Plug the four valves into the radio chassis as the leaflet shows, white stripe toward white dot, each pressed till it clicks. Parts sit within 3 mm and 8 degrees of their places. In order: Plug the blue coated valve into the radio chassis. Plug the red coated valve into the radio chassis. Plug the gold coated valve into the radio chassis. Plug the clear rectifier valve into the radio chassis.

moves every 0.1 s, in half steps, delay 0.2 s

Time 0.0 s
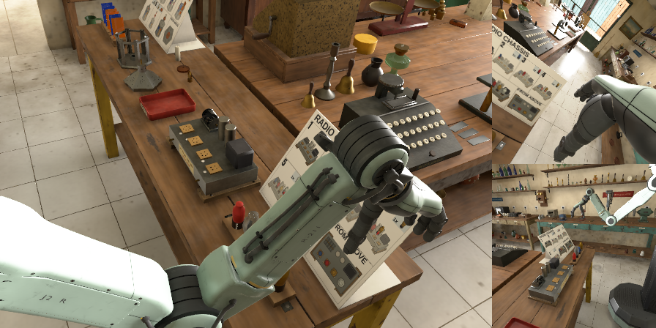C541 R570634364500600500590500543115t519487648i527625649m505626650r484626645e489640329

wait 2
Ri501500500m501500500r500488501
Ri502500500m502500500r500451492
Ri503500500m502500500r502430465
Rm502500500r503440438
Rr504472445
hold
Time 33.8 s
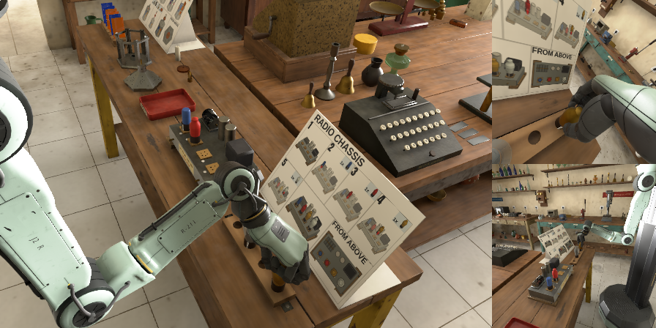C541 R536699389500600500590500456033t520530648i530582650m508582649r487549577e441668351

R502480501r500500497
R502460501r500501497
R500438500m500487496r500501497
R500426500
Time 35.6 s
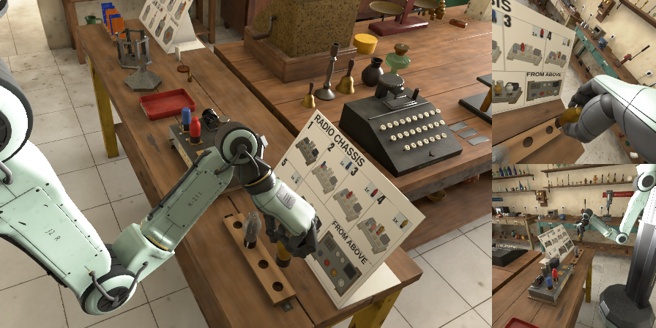C541 R535672392500600500591500459032t520530648i530582650m507582650r487551567e451665359

R453470595499450502500
R450486602499446504500
R450496604499446504500
R450502602499446502500
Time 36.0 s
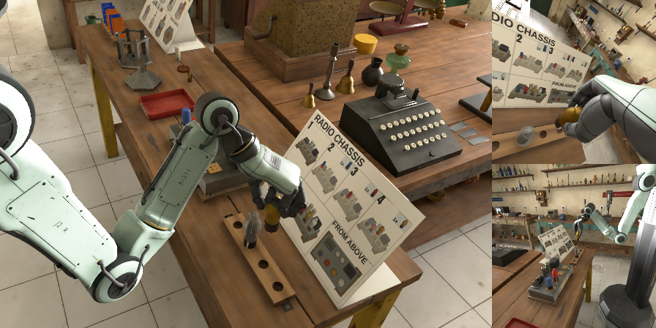C541 R528662407502600500599498487032t520530648i530582650m507582650r487551567e451664363

R450502604501444502500t501526492
R448500604501444502500
R448500602502444501500
R448502604502444501500
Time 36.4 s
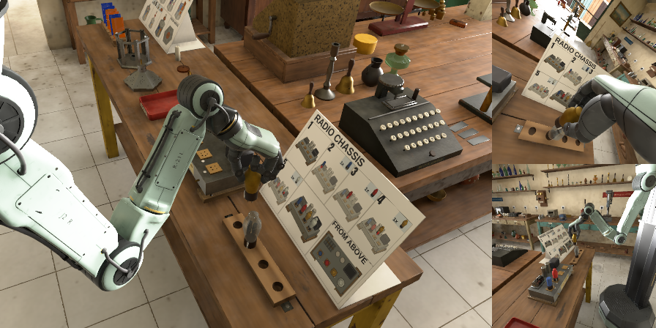C541 R515662433500600498594500533032t520530648i530582650m507582650r487551567e450663370

R448502604504446501500
R450502602504446501500
R450500604501444502500
R448500604501444502500
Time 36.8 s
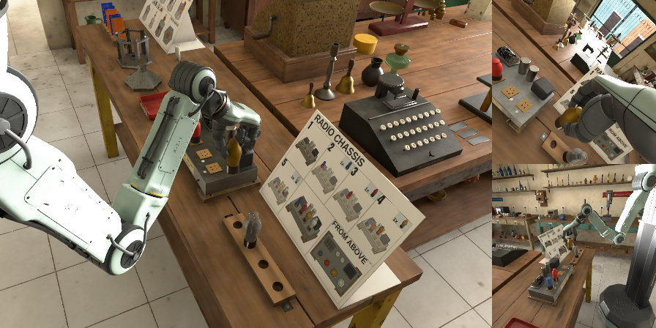C541 R504662456501600499572500569032t519530648i530582650m507582650r487551567e451660378

R448504602502446501500
R453512595502450501500
R460524582504456501500
R470534562503466503500
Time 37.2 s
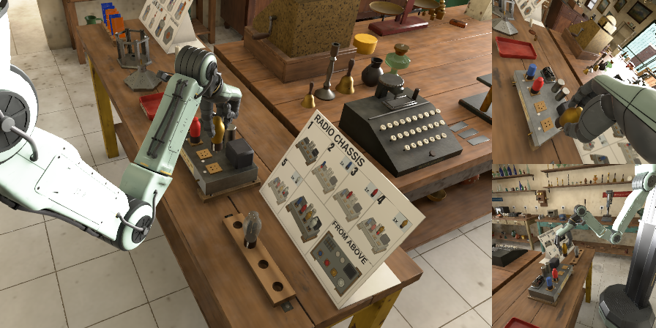C541 R492663478502600498538501592032t519530648i530582650m507582650r487551567e453655389

R480542540501478502500
R489546524502486501500
R492550514502492501500
R496548507502496501500
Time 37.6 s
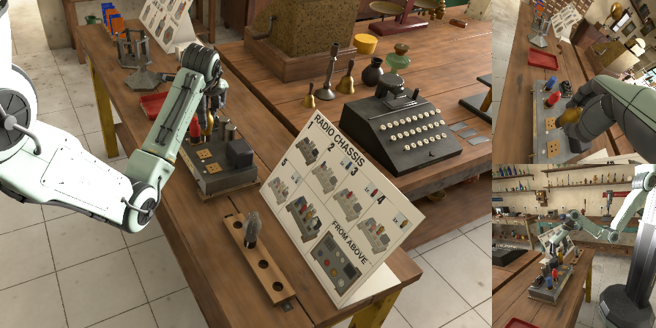C541 R486670491501600498516502599032t519530648i530582650m507582650r487551567e453653392

R499542504
R500526500502500501500
hold
hold
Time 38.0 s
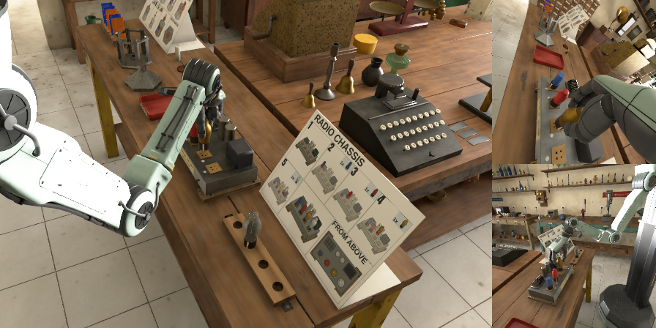C541 R486680492501600499513501599032t519530648i530582650m507582650r487551567e452655390

R500498500
hold
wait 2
R500500500500496500500
R500502500500494500500
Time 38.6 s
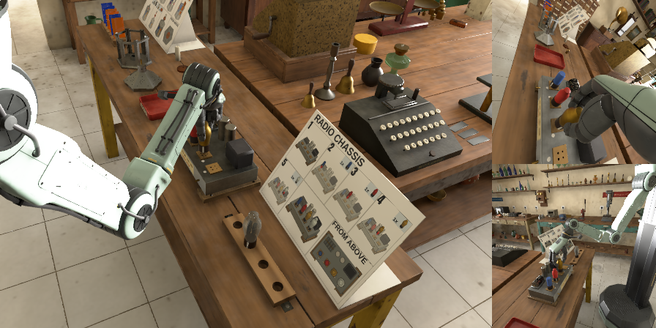C541 R486680492501600499513501599032t519530648i530582650m507582650r487551567e452655390

R502504501
R500504500
R500504500
R500506500
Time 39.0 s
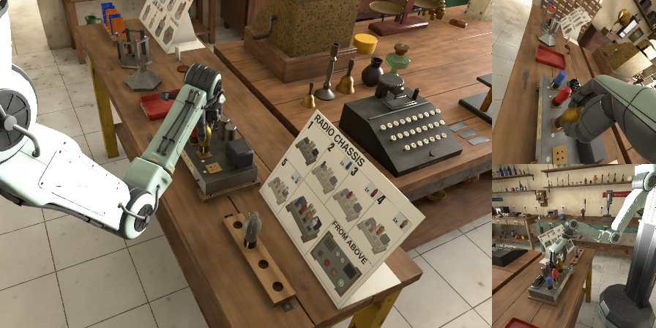C541 R486681492501600499510501599032t519530648i530582650m507582650r487551567e453655390

R500508500
R500508500
hold
hold
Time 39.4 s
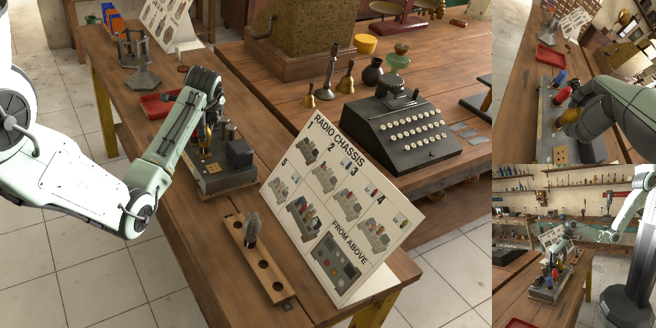C541 R486682492501600499510501599032t519530648i530582650m507582650r487551567e453655389

hold
R498510499
R498516499
R500520500
R500522500
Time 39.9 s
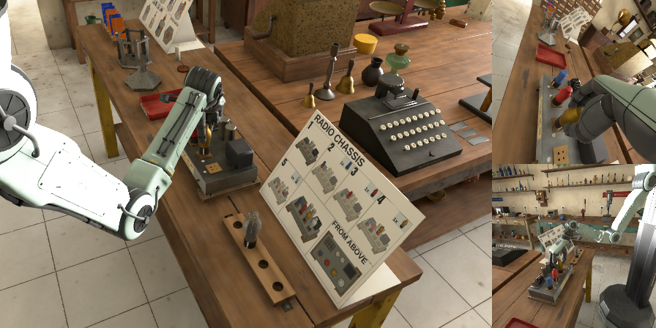C541 R486683492501600499511501599032t519530648i530582650m507582650r487551567e452655389

R501526498
R501528498
R500526500
R500520500
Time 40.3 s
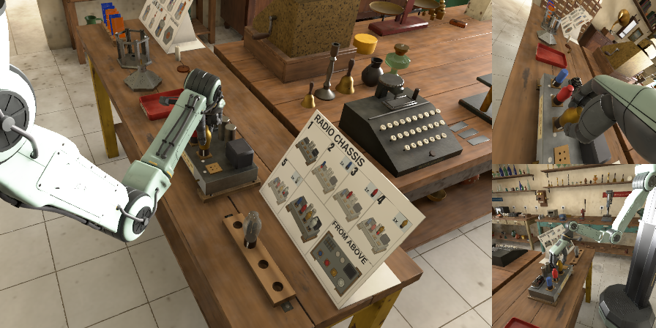C541 R486685492501600500511500599032t519530648i530581650m507581649r487551567e452655389

R500514500
R500506500
R500500500
R500496500
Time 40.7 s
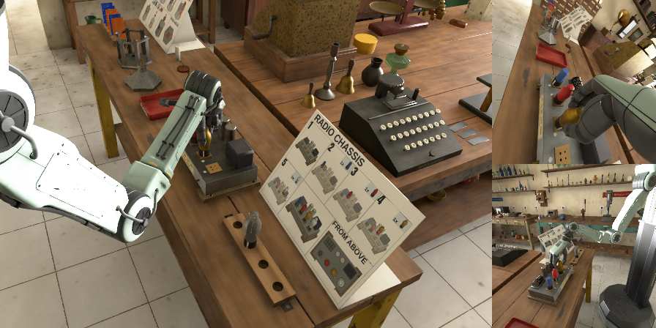C541 R486685492501600500511500599032t519530648i530581649m507581649r487551567e452655389

R500494500
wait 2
R500498500t501514497i499493499m500493498
R500500500t500501500i500501500m500499500
Rt500499500m500501500
hold
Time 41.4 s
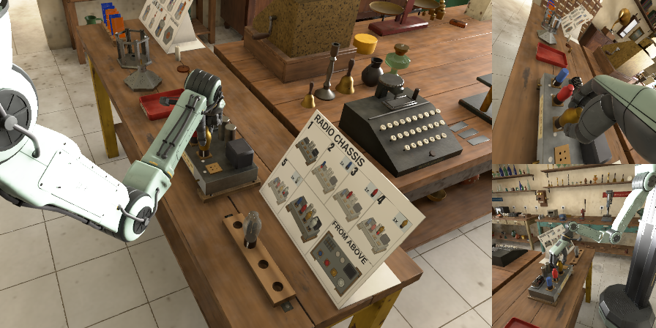C541 R486684492501600499511501599033t519529648i530581650m507581650r487551567e452655389

R498500499t500500499i500501500m500501500
R498494499t500499500m500501500
R500472500t500496500i500505500m500506500r500500501
R501446496t500498500i500503500m500504499r500499504
R510430478500502500500t500496500i500505500m500506500r500498506
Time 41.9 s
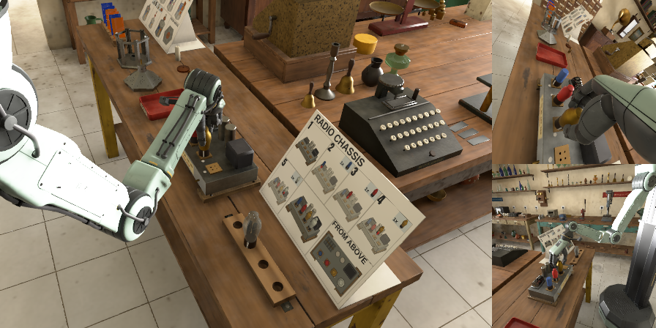C541 R486683492501600499511501599038t519527648i531583650m507584650r487551567e452655389

R523428457500506500500t501494500i500507500m501506500r500498507
R537456427499512502500t501492500i500509500m501508500r500499506
R546486403498516501500r500499506
R551500392498518501500
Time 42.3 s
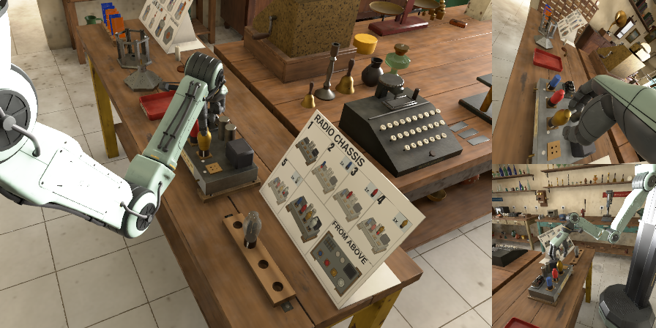C541 R489668486501600500514499599051t519521648i531591650m508592650r487549574e455655388

R554502390498518501500
R551502392498518501500r500500501
R551502394498518499500
R551502392498518499500
